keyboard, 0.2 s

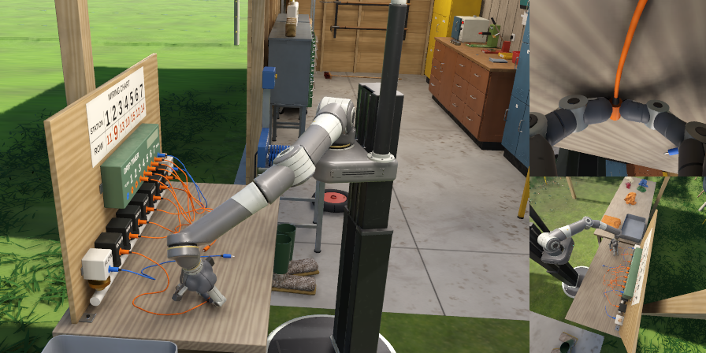R -149 996 1401, 22 90 38, -75 -9 66, 6, tips 0 -18 158, 30 116 165, 0 12 160, -30 112 167. Base. Camera 1005, 1 38 93, 100 -3 0

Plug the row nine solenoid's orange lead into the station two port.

> r17 w1 x6 thumb 0 3 -2 index 0 -1 1 middle 0 -4 -3 ring 0 -5 3
